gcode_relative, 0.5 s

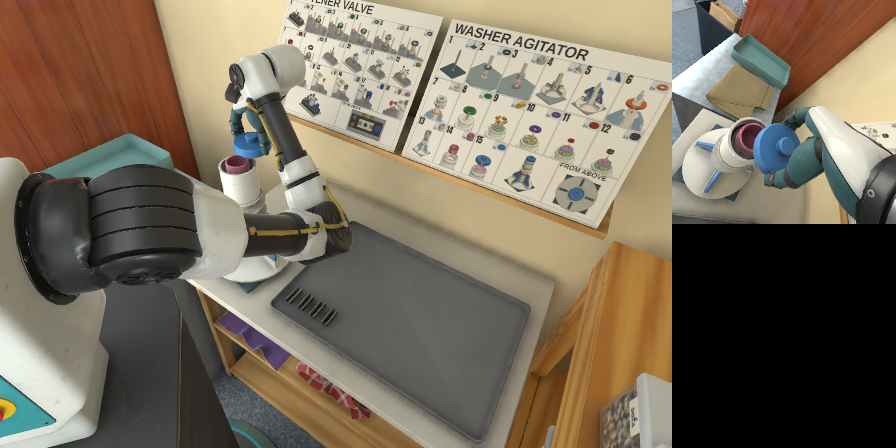R 483 -323 362, 0 1 -100, 85 52 1, 79, tips 16 1 125, 25 94 125, 6 95 125, -10 43 56, -22 42 51. Base. Camera -299 -286 820, 70 -22 -68, -27 -96 3

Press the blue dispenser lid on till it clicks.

G91 G1 X-11.6 Y35.5 Z-9.0 A0.1 B0.1 C1.5 S63.8
